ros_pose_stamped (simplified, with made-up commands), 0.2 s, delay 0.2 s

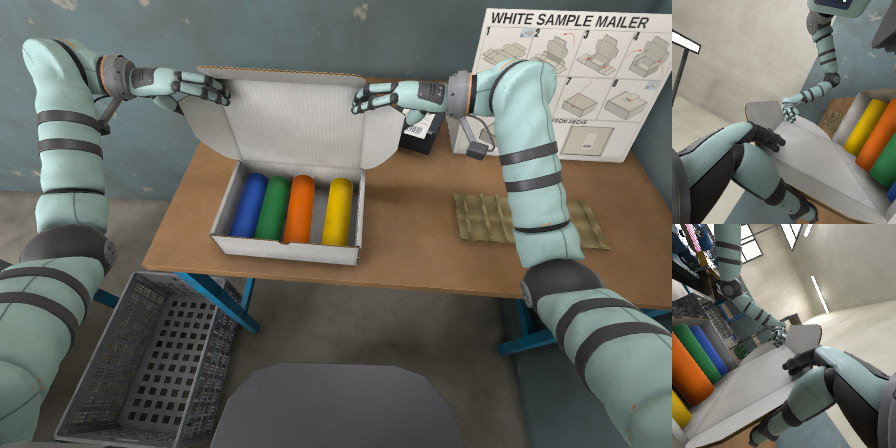R 555 -56 1011, 29 57 -77, -2 81 59, 78, tips 12 -6 105, 17 85 105, 4 85 105. L 575 241 1013, 25 -60 -76, 14 80 -59, 78, tips 11 6 104, 18 -84 105, 4 -84 105. Base. Head 2 50. Camera 145 3 1335, 52 2 -85, 3 -100 0
right_pose: {position: {x: 0.5553, y: -0.0556, z: 1.0112}, orientation: {x: 0.036, y: 0.940, z: 0.308, w: 0.143}}
right_gripper: {position: 0.0783}
right_thumb: {thumb_x: 0.0119, thumb_y: -0.0060, thumb_z: 0.1045}
right_index: {index_x: 0.0174, index_y: 0.0846, index_z: 0.1055}
right_middle: {middle_x: 0.0042, middle_y: 0.0853, middle_z: 0.1048}
left_pose: {position: {x: 0.5755, y: 0.2414, z: 1.0130}, orientation: {x: 0.025, y: 0.938, z: -0.316, w: 0.142}}
left_gripper: {position: 0.0779}
left_thumb: {thumb_x: 0.0109, thumb_y: 0.0062, thumb_z: 0.1042}
left_index: {index_x: 0.0177, index_y: -0.0845, index_z: 0.1052}
left_middle: {middle_x: 0.0038, middle_y: -0.0842, middle_z: 0.1047}
base: {forward: 0.0000, left: 0.0000, turn_left: 0.000}
head: {pan: 0.030, tilt: 0.870}

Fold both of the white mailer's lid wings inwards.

right_pose: {position: {x: 0.5411, y: -0.0471, z: 1.0081}, orientation: {x: 0.170, y: 0.921, z: 0.328, w: 0.125}}
right_gripper: {position: 0.0772}
right_thumb: {thumb_x: 0.0131, thumb_y: -0.0054, thumb_z: 0.1044}
right_index: {index_x: 0.0173, index_y: 0.0836, index_z: 0.1054}
right_middle: {middle_x: 0.0022, middle_y: 0.0840, middle_z: 0.1060}
left_pose: {position: {x: 0.5601, y: 0.2346, z: 1.0103}, orientation: {x: -0.109, y: 0.929, z: -0.337, w: 0.104}}
left_gripper: {position: 0.0777}
left_thumb: {thumb_x: 0.0126, thumb_y: 0.0059, thumb_z: 0.1044}
left_index: {index_x: 0.0176, index_y: -0.0842, index_z: 0.1049}
left_middle: {middle_x: 0.0029, middle_y: -0.0838, middle_z: 0.1046}
base: {forward: -0.0002, left: 0.0002, turn_left: 0.000}
